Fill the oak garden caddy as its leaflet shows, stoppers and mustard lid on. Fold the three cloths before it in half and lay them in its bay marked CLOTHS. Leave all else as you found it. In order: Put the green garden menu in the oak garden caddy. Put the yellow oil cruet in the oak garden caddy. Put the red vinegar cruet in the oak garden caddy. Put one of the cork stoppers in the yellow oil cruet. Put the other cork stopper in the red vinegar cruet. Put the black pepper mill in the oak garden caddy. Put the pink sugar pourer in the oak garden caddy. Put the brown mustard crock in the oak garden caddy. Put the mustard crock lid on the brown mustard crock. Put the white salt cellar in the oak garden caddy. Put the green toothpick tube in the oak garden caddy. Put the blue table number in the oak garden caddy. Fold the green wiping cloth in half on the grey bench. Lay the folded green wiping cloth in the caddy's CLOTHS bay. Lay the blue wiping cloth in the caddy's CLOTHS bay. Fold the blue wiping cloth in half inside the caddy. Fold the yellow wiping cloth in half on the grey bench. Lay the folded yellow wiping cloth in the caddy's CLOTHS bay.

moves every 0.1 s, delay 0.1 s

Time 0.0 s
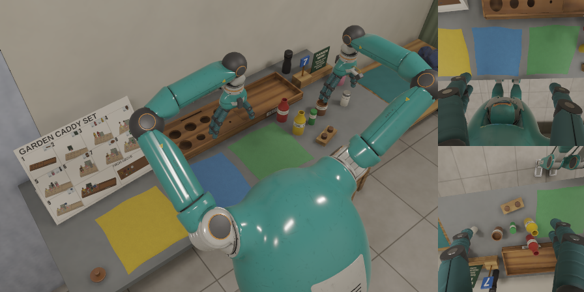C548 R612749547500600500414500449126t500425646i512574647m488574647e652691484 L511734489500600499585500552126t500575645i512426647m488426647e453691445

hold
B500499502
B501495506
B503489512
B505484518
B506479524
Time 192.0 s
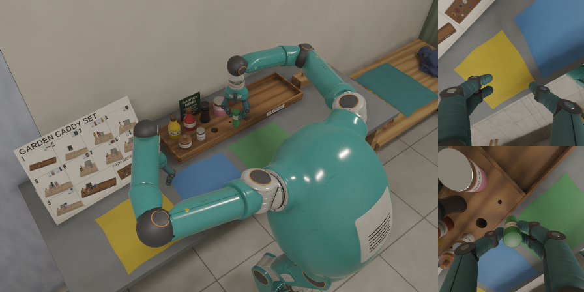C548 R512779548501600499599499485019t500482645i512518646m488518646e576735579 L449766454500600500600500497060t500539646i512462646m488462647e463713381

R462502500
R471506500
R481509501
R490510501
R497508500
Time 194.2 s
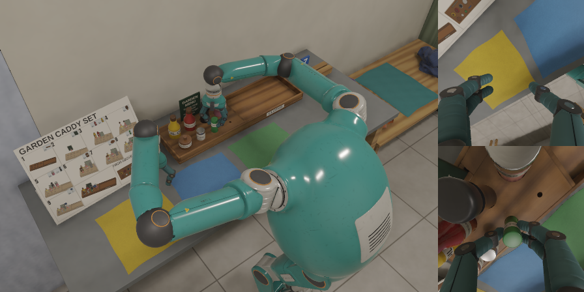C548 R496789548500600500599500485019t500482645i512518646m488518646e565740573 L449766454500600500600500497060t500539646i512462646m488462647e463713381

R500506500
R500506500
R500505500
R500505500
R500505500
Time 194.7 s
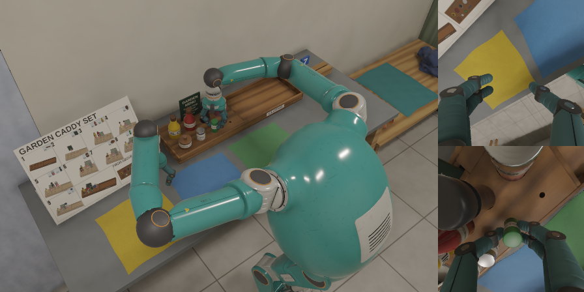C548 R496792548500600500599500485019t500482645i512518646m488518646e566742573 L449766454500600500600500497060t500539646i512462646m488462647e463713381

R500505500
R500505500
R500506500
R500500500
hold
hold
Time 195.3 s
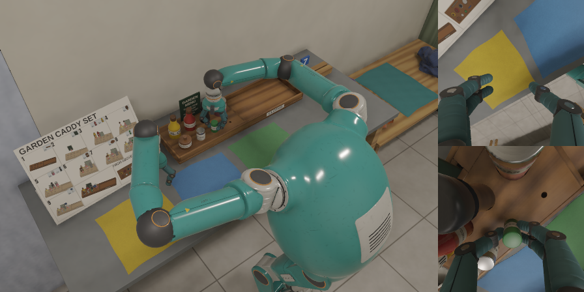C548 R496793548500600500599500485018t500482645i512517646m488518646e566742573 L449766454500600500600500497060t500539646i512462646m488462647e463713381

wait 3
Rt500508497i500494498m500494498
Rt500501500i500499500m500499500
Rt500499500i500501500m500501500
Rt500498500i500502500m500503500
Rt500497500i500504500m500504500
Rt500494500i500506500m500506500
Rt500494500i500506500m500506500
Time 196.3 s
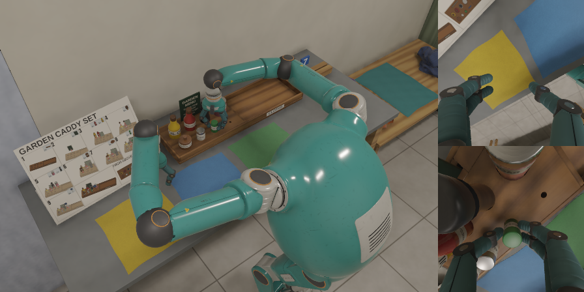C548 R496793548500600500599500485025t500478645i512521646m488521646e566742573 L449766454500600500600500497060t500539646i512462646m488462647e463713381

Rm500504500
hold
hold
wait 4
R500498500
R500495500
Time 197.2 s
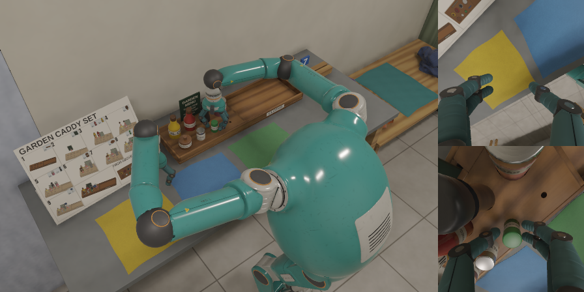C548 R496793548500600500599500485035t500473645i512526646m488526646e566742573 L449766454500600500600500497060t500539646i512462646m488462647e463713381

R501489500
R501482499
R501474500
R502466501
R508463504500501500500
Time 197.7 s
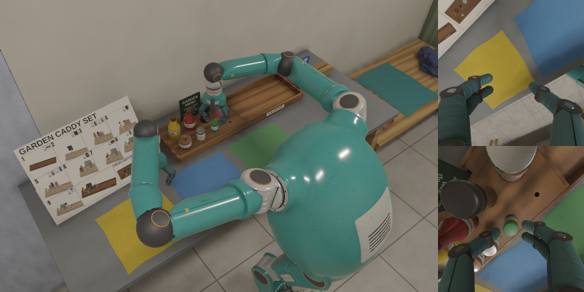C548 R496782548500600500599500485035t500473645i512526646m488526646e565736573 L449766454500600500600500497060t500539646i512462646m488462647e463713381

R520469511501505500500e519475510
R532478517500508500500e531477516
R538485520500509500500
R539490521500509500500
R538489522500509500500
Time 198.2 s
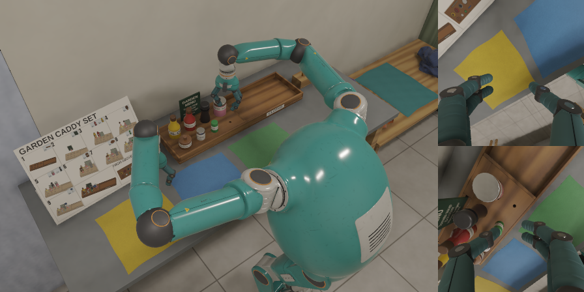C548 R512770557499600500596501472035t500473645i512526646m488526646e582727581 L449766454500600500600500497060t500539646i512462646m488462647e463713381

R538490524500508499500
R538492525500507499500
R537493527500507499500
R536493528500509499500
R535495529499510499500
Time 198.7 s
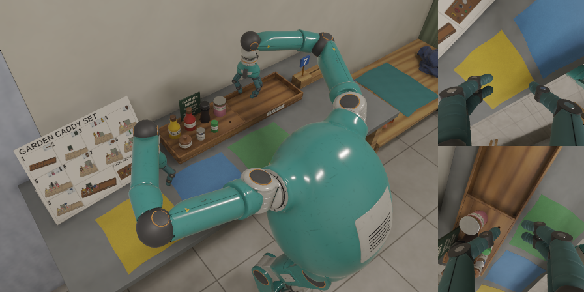C548 R533766571500600501591500458035t500473645i512526646m488526646e603725586 L449766454500600500600500497060t500539646i512462646m488462647e463713381

R534496531499509499500
R534497532500508499500
R533497532500508499500
R533497531499508499500
R533497532499508499500
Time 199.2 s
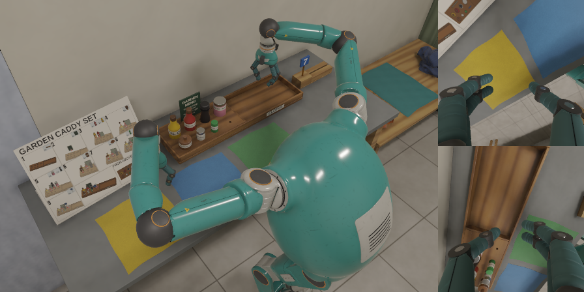C548 R551764587501600499583499444035t500473645i512526646m488526646e623723585 L449766454500600500600500497060t500539646i512462646m488462647e463713381

R533497532500508499500e527493493
R533497532500508499500e525492492
R533497532500508499500
R533498532500508499500
R533495532500508499500
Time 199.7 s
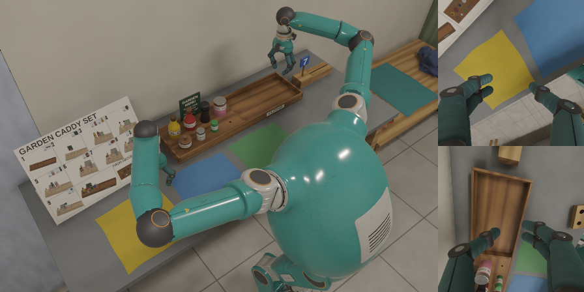C548 R569762605502600498573497432035t500473645i512526646m488526646e636720581 L449766454500600500600500497060t500539646i512462646m488462647e463713381

R534497532500507499500
R533497532500507499500
R533497532500508499500
R532498531500508499500
R530500530500507499500
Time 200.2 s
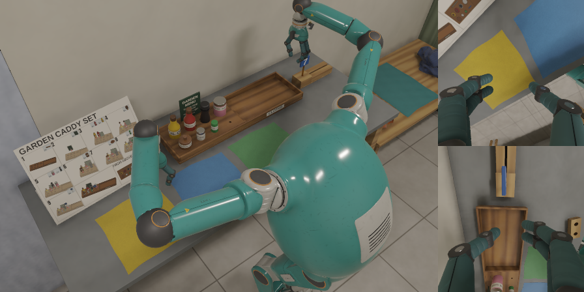C548 R587760622503600496563495422035t500473645i512526646m488526646e642720579 L449766454500600500600500497060t500539646i512462646m488462647e463713381

R527504528500506499500
R520508524
R513510518
R508509511
R505506506
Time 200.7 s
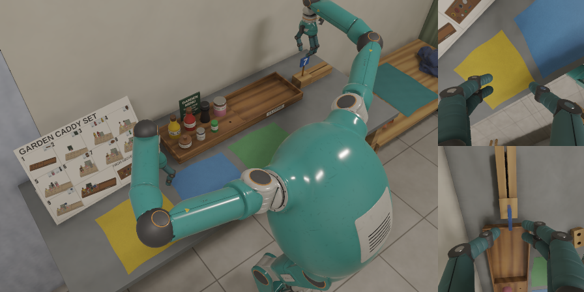C548 R597764633503600496559495419035t500473645i512526646m488526646e642721579 L449766454500600500600500497060t500539646i512462646m488462647e463713381

hold
hold
hold
R499502500t500505500i500495500m500496500
R500504500501500499500
